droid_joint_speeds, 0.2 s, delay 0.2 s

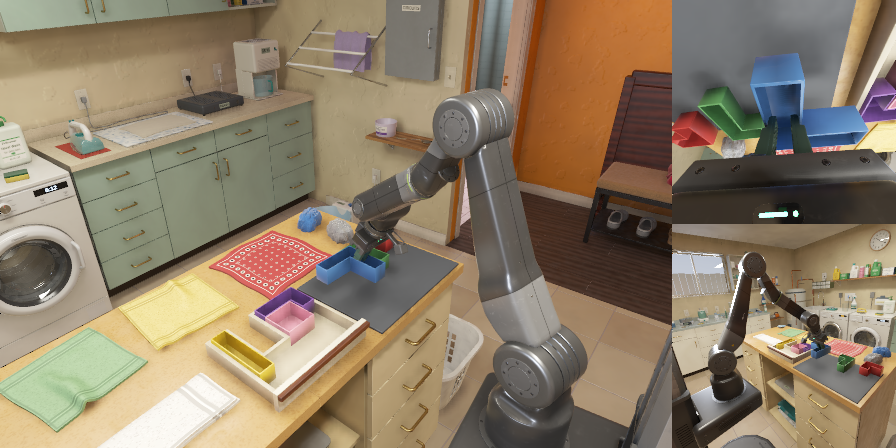R joints 18 34 93 9 28 -15, 569 -219 114, 44 -7 -89, 17 99 0, 17. Torso joints 468. Camera -8 695 807, 51 -72 -48, -82 -57 -3

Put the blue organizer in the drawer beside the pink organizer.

[-0.36, -0.13, 0.29, -1.07, 0.02, 1.92, 0.82, 0.000]
